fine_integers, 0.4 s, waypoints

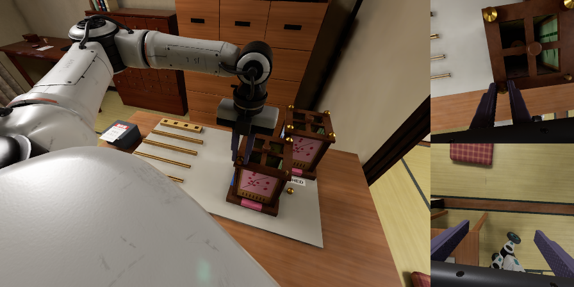R 400 -570 501, 0 0 -100, -91 -41 0, 128. L 405 249 241, 0 0 -100, 46 -89 0, 22. Base. Head 46 45. Camera 126 59 622, 49 52 -70, 73 -69 0
40007,-57033,50085,26349,-17088,28,12800,40487,24932,24058,-30502,-7448,-67,2156,0,0,0,8111,7802

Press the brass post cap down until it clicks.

40047,-57033,50108,26349,-17051,54,12800,40474,24933,25945,-30470,-7581,-61,20,4,2,0,8081,7795
